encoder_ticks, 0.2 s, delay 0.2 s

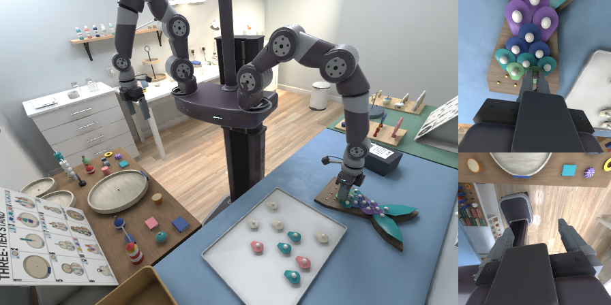R joints 27 -7 27 133 0 27 -27, 259 -289 1099, 0 0 -100, 0 -100 0, 94. L joints 91 45 51 68 0 16 -14, 53 566 842, 0 1 -100, 98 -22 0, 12. Torso joints 829. Base. Camera 753 564 1489, -65 -49 -58, -55 83 -8
2354,1971,2354,3557,2049,2359,1741,94,3084,2555,2629,2823,2050,2228,1890,12,829,0,0,2048

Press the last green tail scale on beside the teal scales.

2349,1968,2352,3559,2047,2360,1748,94,3084,2587,2625,2800,2049,2224,1890,0,829,0,0,2048
